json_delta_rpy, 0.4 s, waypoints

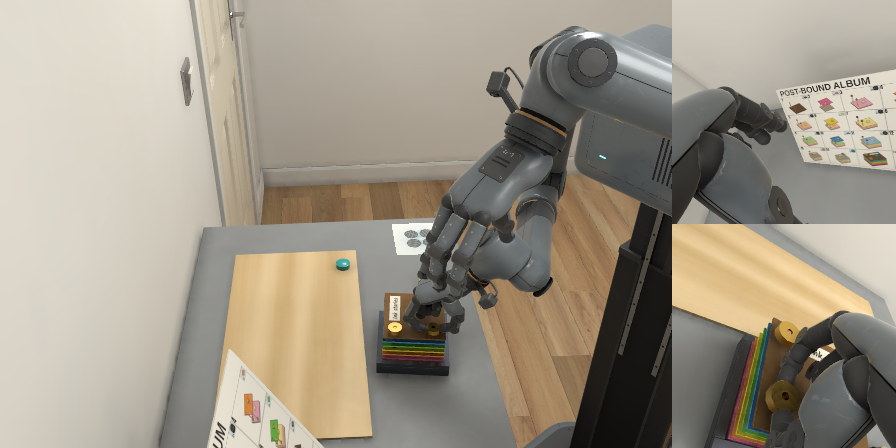R 394 -188 938, 1 2 -100, 55 -84 -1, 9, tips 17 28 108, 25 61 109, 6 45 64, -14 43 56. L 604 60 1367, 0 0 -100, -100 0 0, 96, tips 17 13 122, 29 -106 123, 6 -107 125, -18 -107 121. Base. Camera 1103 476 1858, -49 -66 -58, -79 61 -3

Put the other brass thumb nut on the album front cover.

{"right": {"position": {"x": 2.3, "y": 0.0, "z": 3.1}, "rotation": {"roll": -0.1, "pitch": -0.1, "yaw": 18.1}, "grip": 0.12, "thumb": {"thumb_x": -0.2, "thumb_y": -2.4, "thumb_z": 0.2}, "index": {"index_x": 0.1, "index_y": 2.1, "index_z": 0.4}, "middle": {"middle_x": 0.0, "middle_y": 0.1, "middle_z": 0.0}, "ring": {"ring_x": 0.1, "ring_y": 0.1, "ring_z": 0.0}}, "left": {"position": {"x": 0.0, "y": -0.3, "z": 0.0}}, "base": {"forward": 0.1, "left": 0.0, "turn_left": 0.0}}
